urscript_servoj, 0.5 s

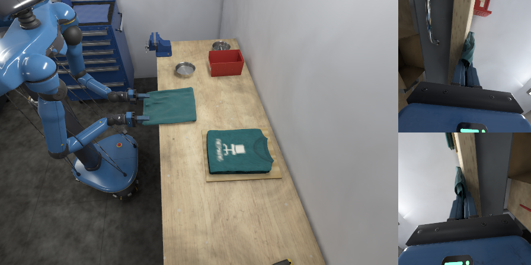R joints -43 -29 118 -84 -44 -4, 430 -104 893, 100 -3 -9, -9 1 -100, 8. L joints -42 -28 118 -83 -40 -5, 435 90 894, 100 -3 -9, 9 0 100, 8. Torso joints 627. Base. Camera 597 -1021 1991, 10 57 -81, 99 -14 3
servoj([-0.7436, -0.5063, 2.0610, -1.4598, -0.7732, -0.0653]) # right
rq_move(233) # right
servoj([-0.7302, -0.4912, 2.0514, -1.4521, -0.7061, -0.0800]) # left
rq_move(233) # left
set_torso([0.627])
set_base([0.000, 0.000, 0.0000])

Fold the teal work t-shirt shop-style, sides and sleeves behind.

servoj([-0.7367, -0.5053, 2.1254, -1.3514, -0.7812, -0.1898]) # right
rq_move(243) # right
servoj([-0.7181, -0.4921, 2.1201, -1.3245, -0.7121, -0.2266]) # left
rq_move(244) # left
set_base([0.000, 0.000, -0.0001])
